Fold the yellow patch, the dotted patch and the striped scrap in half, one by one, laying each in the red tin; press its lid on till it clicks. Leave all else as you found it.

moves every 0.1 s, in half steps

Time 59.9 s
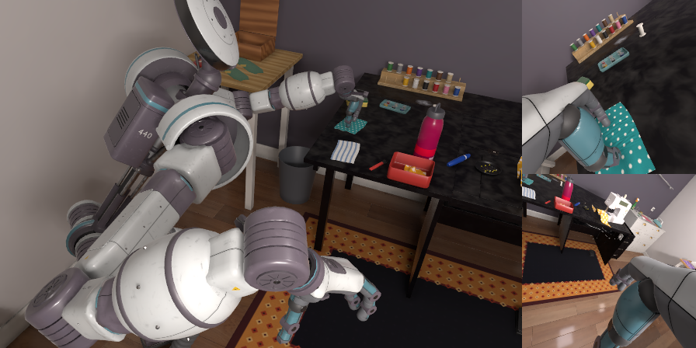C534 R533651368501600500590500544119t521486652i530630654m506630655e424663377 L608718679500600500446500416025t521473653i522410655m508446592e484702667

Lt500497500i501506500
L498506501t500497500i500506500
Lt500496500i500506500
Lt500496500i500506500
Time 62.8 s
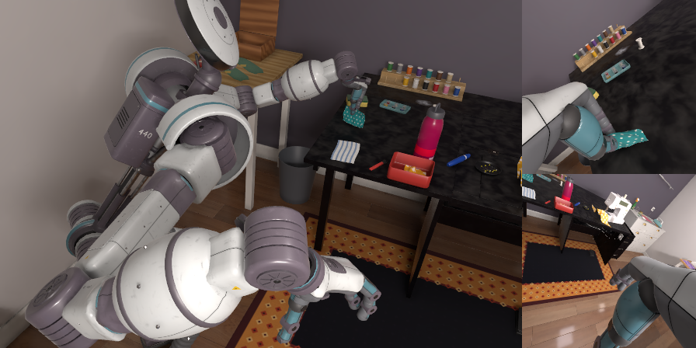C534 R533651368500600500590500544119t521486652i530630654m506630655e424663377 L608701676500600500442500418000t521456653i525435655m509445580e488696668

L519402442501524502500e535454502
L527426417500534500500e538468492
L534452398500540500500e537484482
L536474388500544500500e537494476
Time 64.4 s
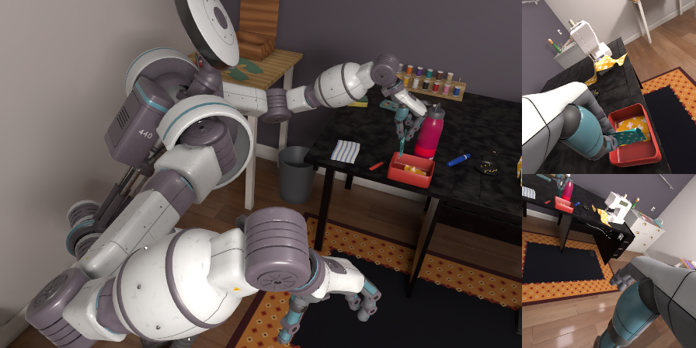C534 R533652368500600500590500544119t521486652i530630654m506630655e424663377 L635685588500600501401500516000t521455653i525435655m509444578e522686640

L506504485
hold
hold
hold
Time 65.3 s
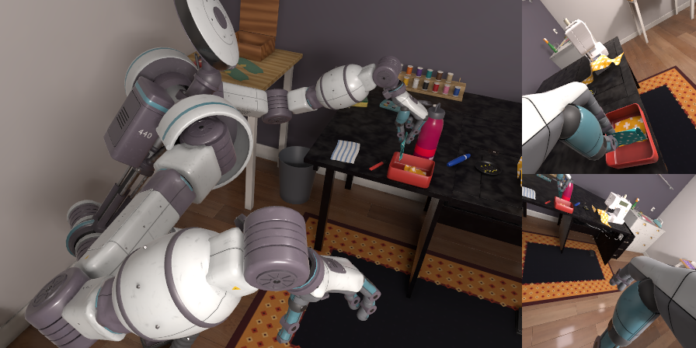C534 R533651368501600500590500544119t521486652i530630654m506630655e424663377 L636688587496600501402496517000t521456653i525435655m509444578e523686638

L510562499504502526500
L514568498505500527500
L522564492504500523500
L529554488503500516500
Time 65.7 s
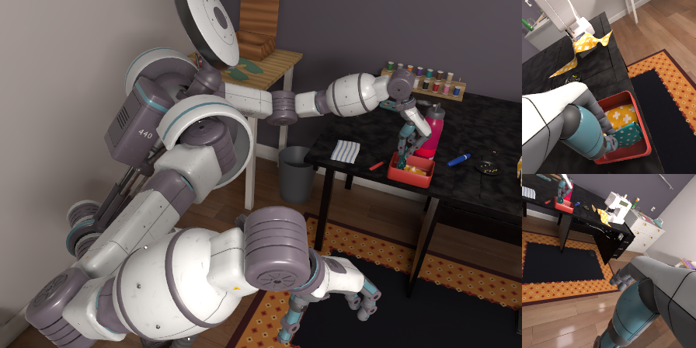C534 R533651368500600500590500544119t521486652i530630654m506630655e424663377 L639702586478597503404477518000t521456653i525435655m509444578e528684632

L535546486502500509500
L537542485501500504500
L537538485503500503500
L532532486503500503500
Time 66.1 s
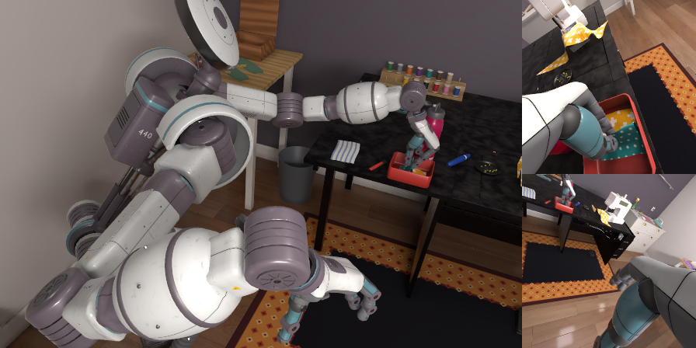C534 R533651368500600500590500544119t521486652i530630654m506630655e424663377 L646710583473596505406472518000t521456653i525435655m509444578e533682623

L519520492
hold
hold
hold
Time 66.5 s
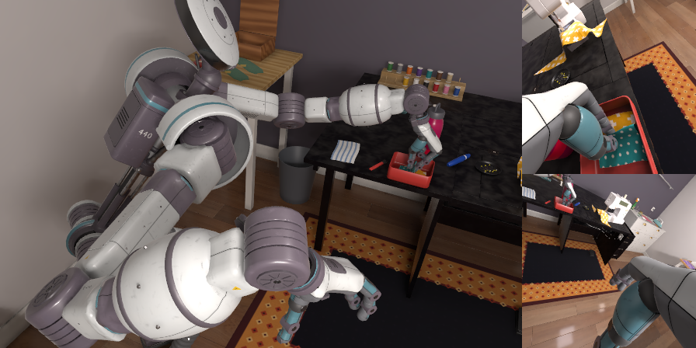C534 R533651368500600500590500544119t521486652i530630654m506630655e424663377 L648712582473596505406472518000t521456653i525435655m509444578e534681620

hold
hold
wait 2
Lt501493498i501506498m500500501
Lt500504500i499493501m500501506
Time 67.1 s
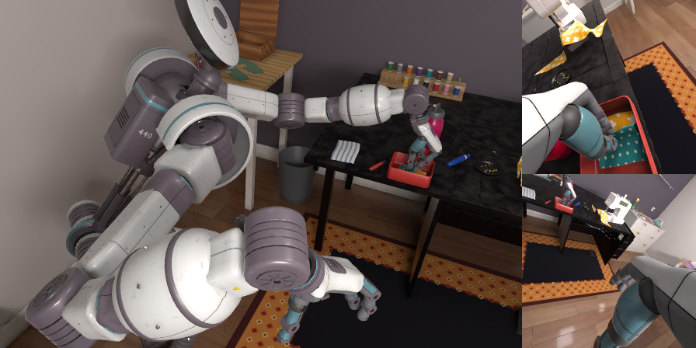C534 R533651368500600500590500544119t521486652i530630654m506630655e424663377 L648712582473596505406472518000t521455653i525435655m509444579e534681620

Lt500517500i497475502m500499509
Lt500523500i496473501m500501511
Li497478499m500501509
Li499490498
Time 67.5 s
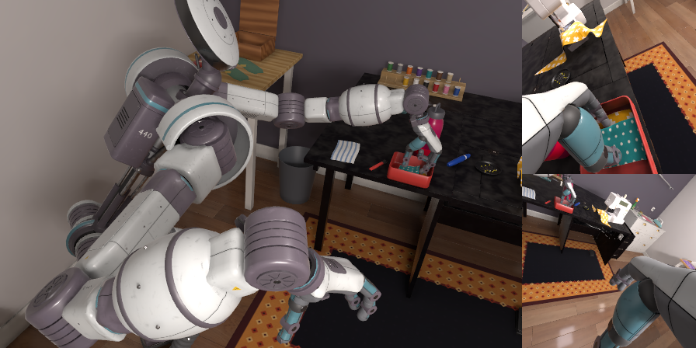C534 R533651368500600500590500544119t521486652i530630654m506630655e424663377 L648712582473596505406472518029t521476653i522408656m509446592e534681620

hold
hold
hold
hold
L502488499
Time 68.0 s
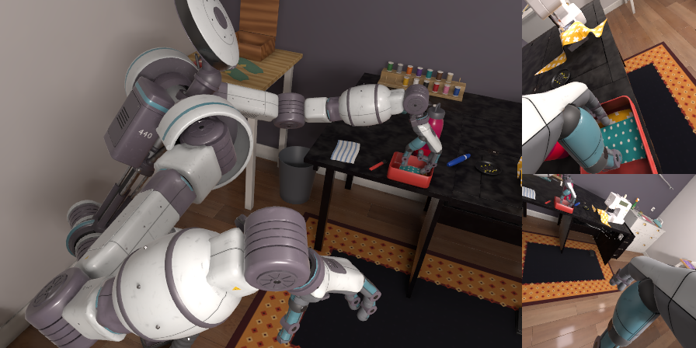C534 R533651368500600500590500544119t521486652i530630654m506630655e424663377 L648712582473596505406472517032t521478653i522406655m509446593e534681620

L506462498499498496500e505478506
L501432502498490491500
L485406513497480484500
L462408527499470480500
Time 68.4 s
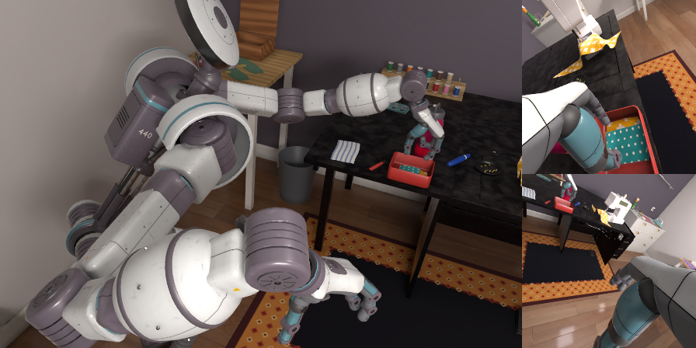C534 R533652368500600500590500544119t521486652i530630654m506630655e424663377 L646696583481598501402481508032t521478653i522406655m509446593e534678624

L440428543500456482500
L425458553500446487500e449510588
L420482557501444492500e445484602
L417496560502442496500e449488585
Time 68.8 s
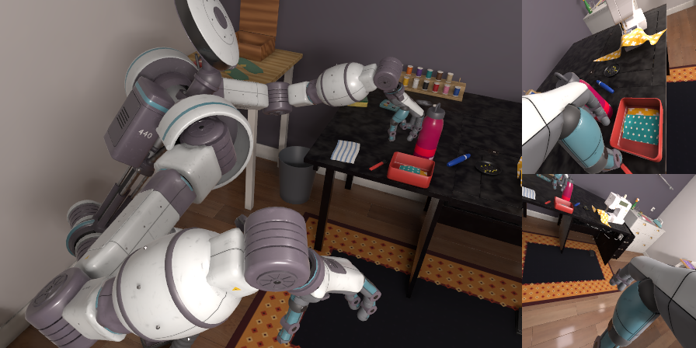C534 R533651368501600500590500544119t521486652i530630654m506630655e424663377 L631688595492600497405491470032t521478653i522406655m509446593e523679642

L417502560500442497500e454508557
L417504557503442497500
L418502558503442497500e463506539
L417506557504442499500e461480554
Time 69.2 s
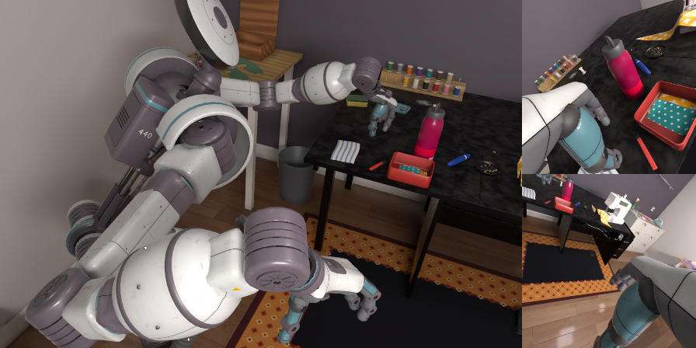C534 R533652368500600500590500544119t521486652i530630654m506630655e424663377 L614689607498600495426495433032t521478653i522406655m509446593e513682654

L417510560504440499500e459446569
L417522560504442499500e452410580
L417542560504448502500e448398578
L426552555504458502500e452420561
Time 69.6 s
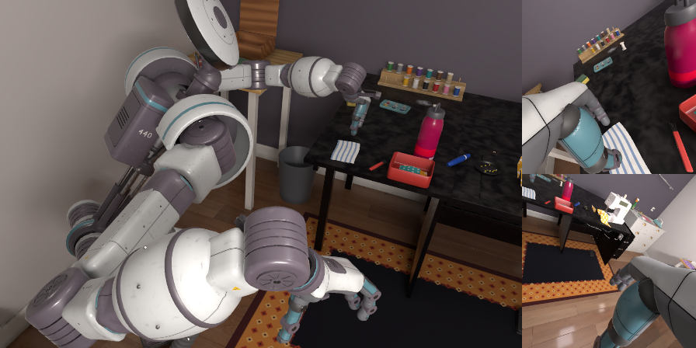C534 R533651368501600500590500544119t521486652i530630654m506630655e424663377 L597695620501600499458500409032t521478653i522406655m509446593e503667670

L445552541503470503500e466462537
L468538524500482503500e480488517
L488520510500492503500
hold
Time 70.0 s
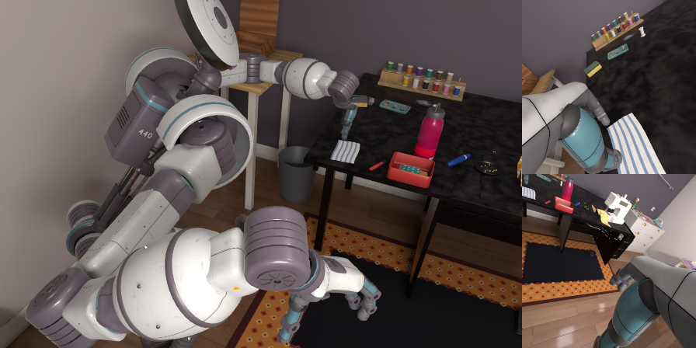C534 R533651368500600500590500544119t521486652i530630654m506630655e424663377 L591701624501600500469500405032t521478653i522406655m509446593e497662675

hold
hold
L502510499
L506530495500502503500
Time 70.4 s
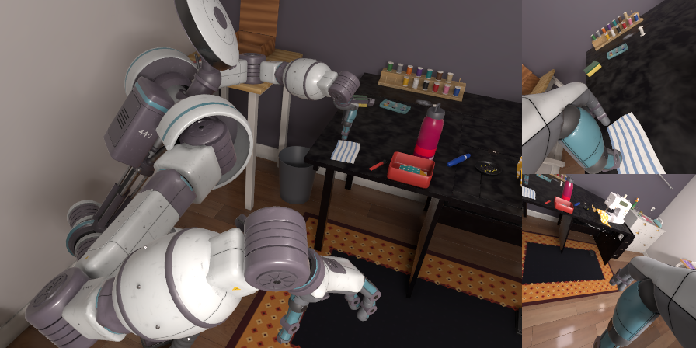C534 R533651368501600500590500544119t521486652i530630654m506630655e424663377 L591703624500600500469500405032t521478653i522406655m509446593e498662675

L509552492500504503500
L509568492498506501500
L506568495
L503554497
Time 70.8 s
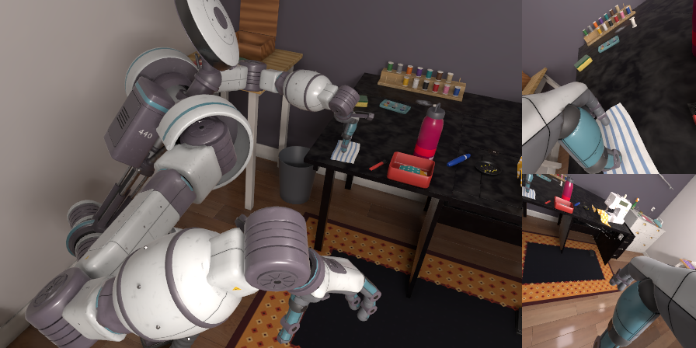C534 R533651368500600500590500544119t521486652i530630654m506630655e424663377 L593716622499600499466499406032t521478653i522406655m509446593e498669673

L502536499
L499518498
hold
L500508500
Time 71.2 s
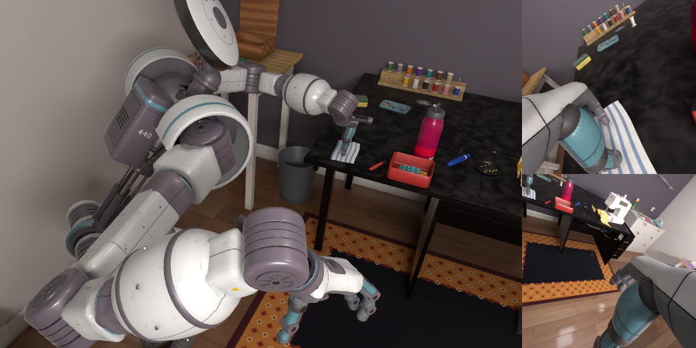C534 R533652368501600500590500544119t521486652i530630654m506630655e424663377 L593718622500600500466500406032t521478653i521405655m509446593e497671673

hold
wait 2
L500506500
L500506500500500503500
hold
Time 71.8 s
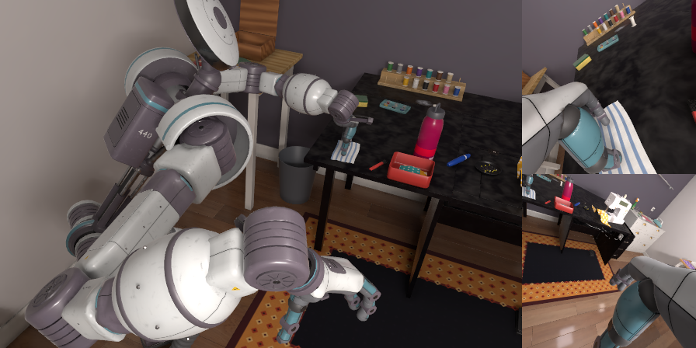C534 R533651368501600500590500544119t521486652i530630654m506630655e424663377 L593718622499600500466500406032t521478653i521406655m509446593e497671673

L500504500
hold
hold
L497504500500500500500
hold
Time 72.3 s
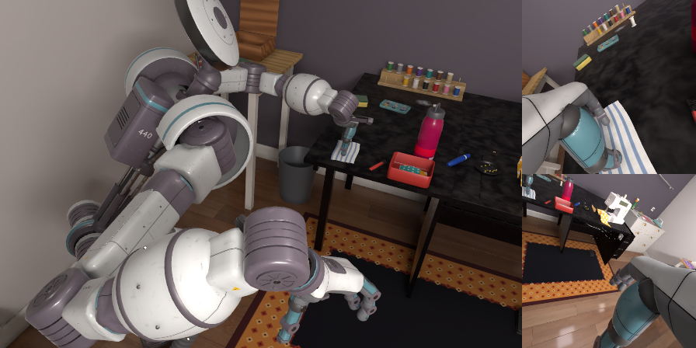C534 R533651368500600500590500544119t521486652i530630654m506630655e424663377 L593718622500600500466500406032t521478653i522406655m509446593e498671673

L500504500500500500500i500501499
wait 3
Lt500499500i500500501
Lt500495500i500503501
L498504501500500500500
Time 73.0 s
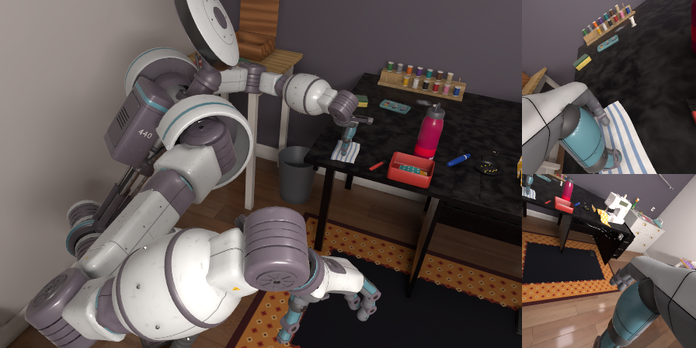C534 R533651368501600500590500544119t521486652i530630654m506630655e424663377 L593718622500600500466500406029t521476653i522407655m509446593e497671673

Li500505500
L499506498498500501500t500496500i501506500
L499506498i501506500
L499504498t500496500i501506500
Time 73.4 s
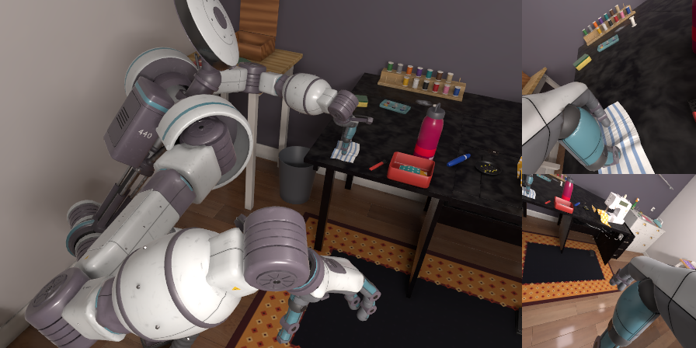C534 R533651368501600500590500544119t521486652i530630654m506630655e424663377 L593718622500600500466500406023t521472653i522410655m509446593e497671673

Lt500496500i501507500
Li501507500
Lt500496500i501507500
Lt500496500i501508499
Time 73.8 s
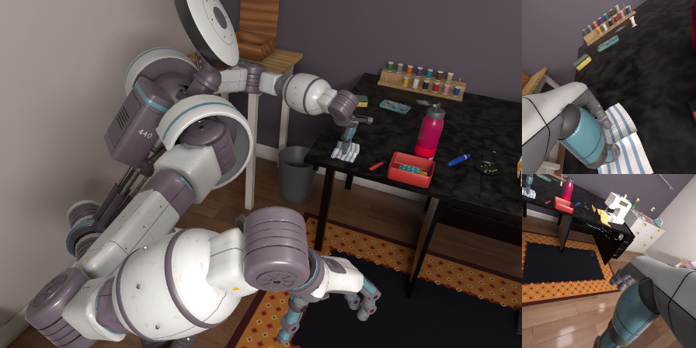C534 R533651368501600500590500544119t521486652i530630654m506630655e424663377 L593718622500600500466500406016t521468653i523416655m509446593e497671673

Lt500496500i501508499
Lt500496500i501507500
Lt500496500
Lt500496500i501506500
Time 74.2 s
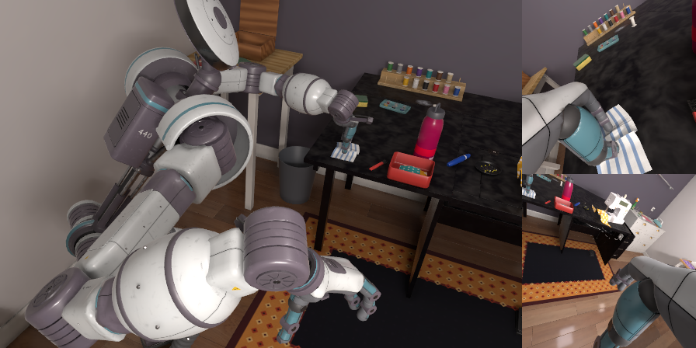C534 R533651368501600500590500544119t521486652i530630654m506630655e424663377 L593718622500600500466500406009t522463653i524422656m509446593e497671673

L500504500t500496500i501508499
Lt500496500i501508499
Lt500496500i501506500
L499504498t499496500i500505500
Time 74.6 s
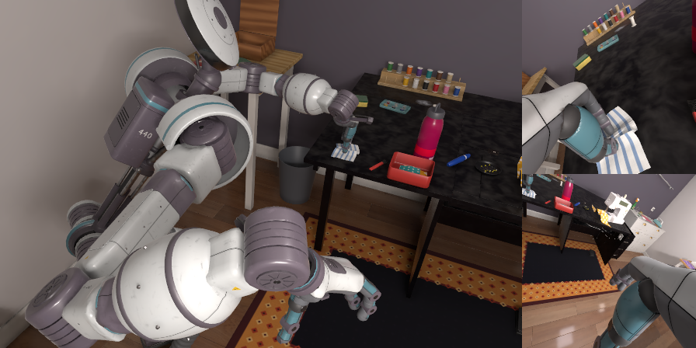C534 R533651368501600500590500544119t521486652i530630654m506630655e424663377 L593718622500600500466500406000t522458653i525429655m509446593e497671673

Lt499495500i500506500
L499504498t500495500i501507499
Lt500495500i501507499
Lt500495500i501506499
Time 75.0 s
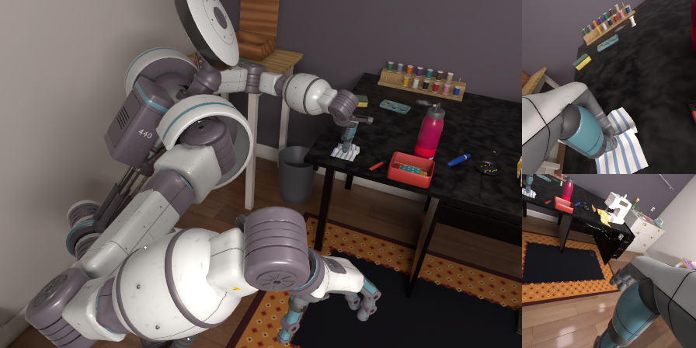C534 R533651368500600500590500544119t521486652i530630654m506630655e424663377 L593718622500600500466499406000t521454654i525434655m509446593e497672673

Lt500494500
Lt500497499
Lt500494498i501508498m500500498
Lt501492497i502511497m500501496
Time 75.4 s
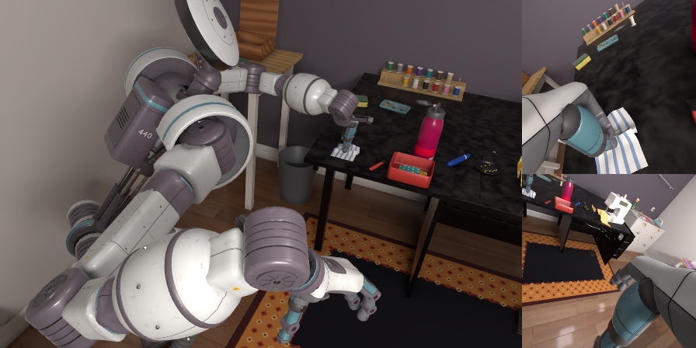C534 R533651368500600500590500544119t521486652i530630654m506630655e424663377 L593718622499600499466499406000t521453654i525435655m509446592e497672673

hold
L500498500m500500496
L500476500t501490497i501510497m500500496e505464506
L502450499500502500500m500500496e509422514
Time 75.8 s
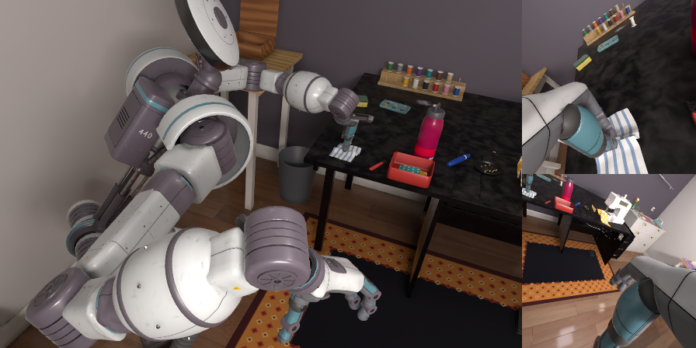C534 R533651368500600500590500544119t521486652i530630654m506630655e424663377 L593715622499600499466499406000t521455654i525437655m509446586e498669673

L505418496500506500500t501489497m500500496e512402514
L506402492500510500500m500500496e509418508
L518396485500522500500m500500496e510412502
L533400474500536500500m500500497e508410501
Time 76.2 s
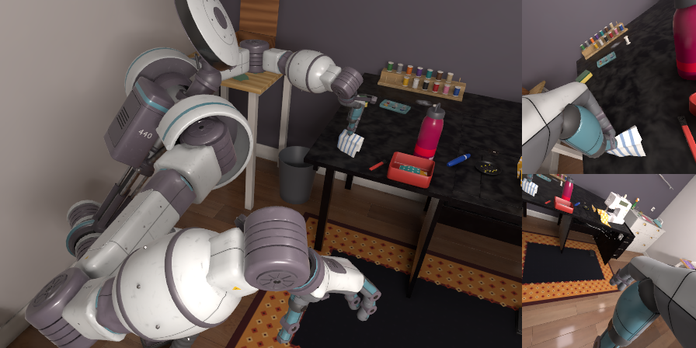C534 R533651368500600500590500544119t521486652i530630654m506630655e424663377 L596695620500600500454500411000t521454654i525436655m509446581e500650675

L547422463500546500500m500499498e514434491
L555454456500554500500m500499498e514468488
L561478454500558500500m500498498e512490490
L562490453499560498500e515516490
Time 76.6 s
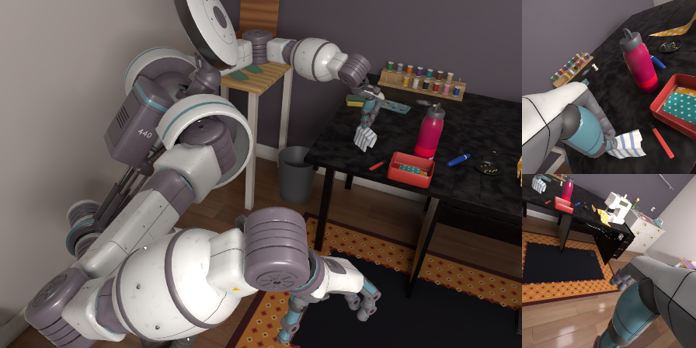C534 R533651368500600500590500544119t521486652i530630654m506630655e424663377 L607685610499600501423500436000t521454654i525436655m509445579e503640673

L561490451499560498500
L559494452499558498500
L561490451497558497500
L561494451497560497500
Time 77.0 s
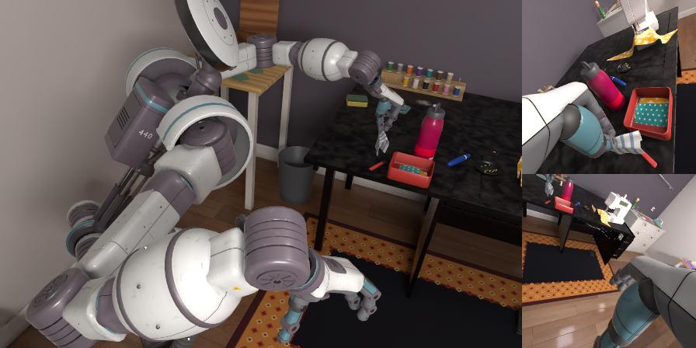C534 R533651368500600500590500544119t521486652i530630654m506630655e425663377 L620683600499600501403499475000t521454654i525436655m509444578e508642669

L565498450499558498500e528508474
L565504450499556498500e534508466
L561510454499548498500e534514466
L549516461497536497500e529518470
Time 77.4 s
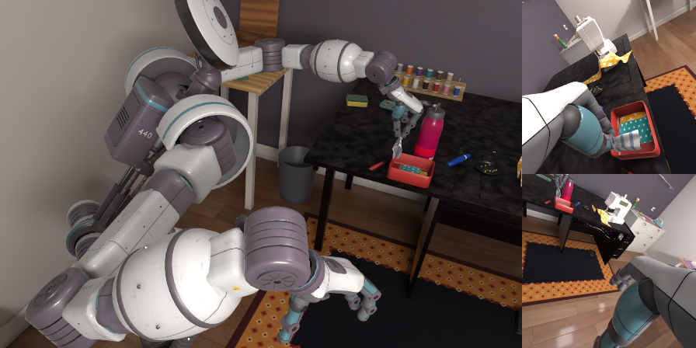C534 R533652368500600500590500544119t521486652i530630654m506630655e424663377 L633684589499600501401499512000t521454654i525436655m509444578e515643662

L530514477499522498500
L512506492499508498500
L500504500
hold
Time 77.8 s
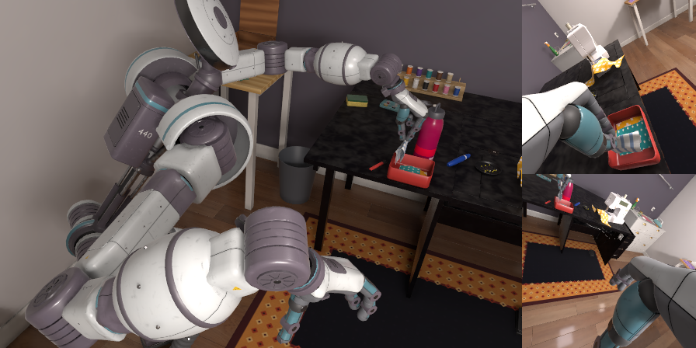C534 R533651368500600500590500544119t521486652i530630654m506630655e424663377 L636685587500600501402500519000t521454654i525436655m509444578e517645659

L500500500499500498500
hold
L500502500
L500502500
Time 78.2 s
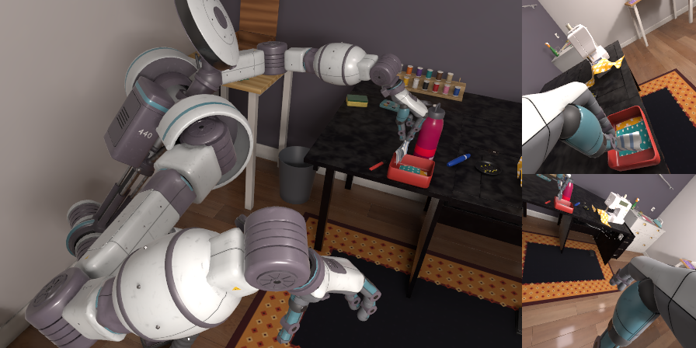C534 R533651368500600500590500544119t521486652i530630654m506630655e424663377 L636685587500600500402500519000t521454654i525436655m509444578e517645660

L502516499502500509500
L504536499503500519500
L509554495504500526500
L513564494505500527500
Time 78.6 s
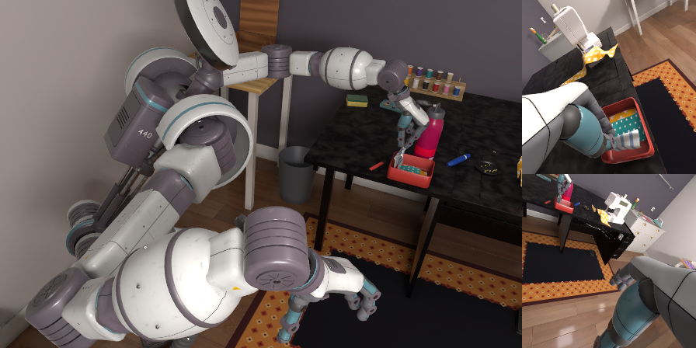C534 R533651368500600500590500544119t521486652i530630654m506630655e424663377 L636693587486599502403486519000t521454654i525436655m509444578e521647655

L521562490504500523500
L529554488503500516500e537510448
L535546483502500509500e535508449
L538540483502500506500
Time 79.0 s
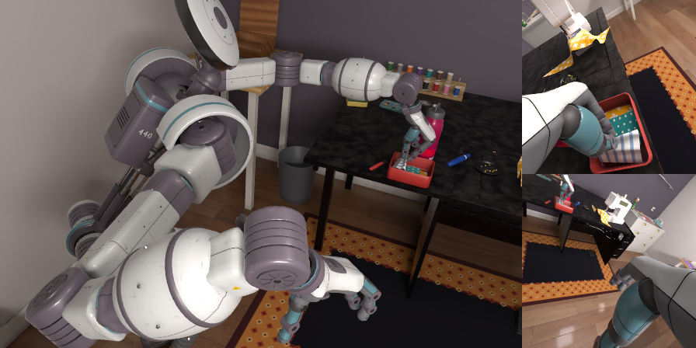C534 R533651368500600500590500544119t521486652i530630654m506630655e424663377 L642705584475597504405475518000t521454654i525436655m509444578e529649643

L535538483
L532532486501500502500
L519522492501500502500
hold
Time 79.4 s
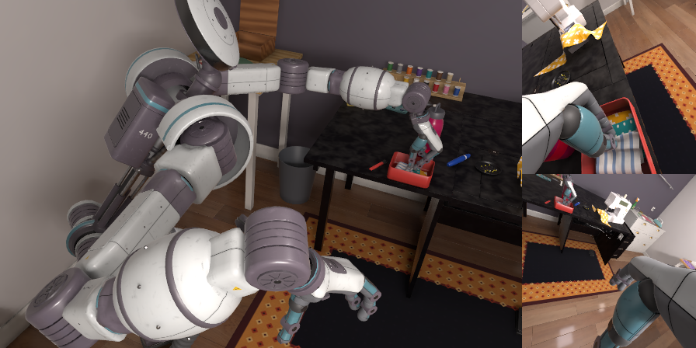C534 R533652368500600500590500544119t521486652i530630654m506630655e424663377 L648711581472596505406472518000t521454654i525436655m509444578e535652634

hold
L500498500
hold
hold
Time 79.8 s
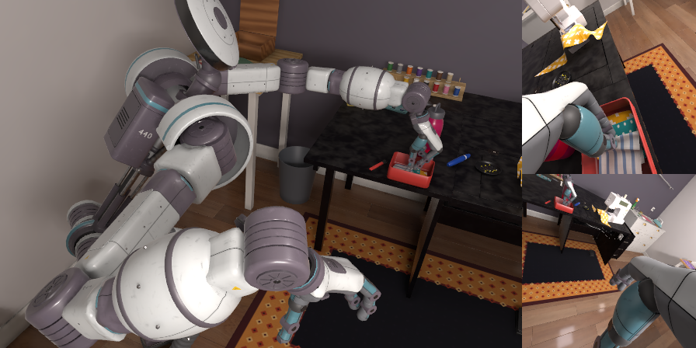C534 R533651368500600500590500544119t521486652i530630654m506630655e424663377 L648710582473596505406473518000t521454654i525436655m509444578e535652634

Lt500496498i500501499m500501503
Lt500511500i498484502m500500507
Lt500521500i498479500m500501513
Lt500522500i497473500
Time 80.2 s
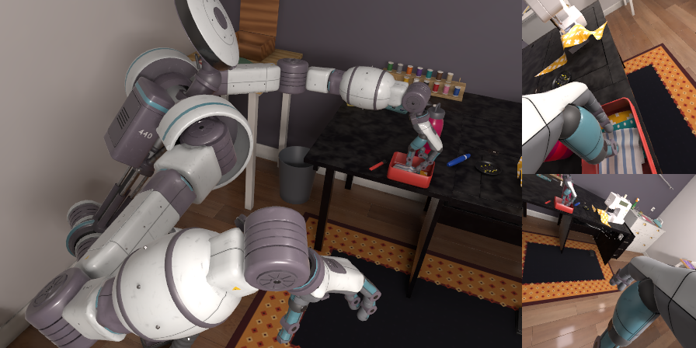C534 R533651368500600500590500544119t521486652i530630654m506630655e424663377 L648710582473596505406473518014t521467654i523421656m509445589e535652634

Lm500501505
Lt500506499m500500502
Lm500500502
hold
